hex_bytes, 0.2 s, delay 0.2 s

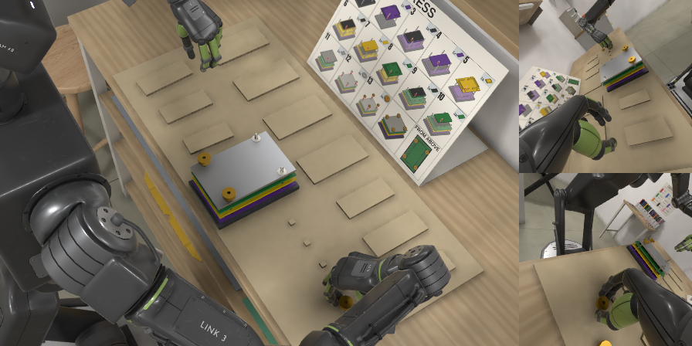R 154 1169 546, -1 100 0, -88 -1 48, 21, tips 15 28 125, 24 64 126, 7 64 126, -10 40 66, -22 39 59. L -135 1062 1060, 0 100 0, -72 0 70, 30, tips 15 -25 125, 24 -69 126, 6 -70 126, -10 -40 66, -21 -39 60. Base. Camera 1191, 0 81 58, 100 0 0

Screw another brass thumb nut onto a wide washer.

7FC80379E800800800FB181284C7CF7F17B27E07F97C77EB8018007E980180D7E9800800800800800800B22800800800800800800800800800800800800800800800800800800
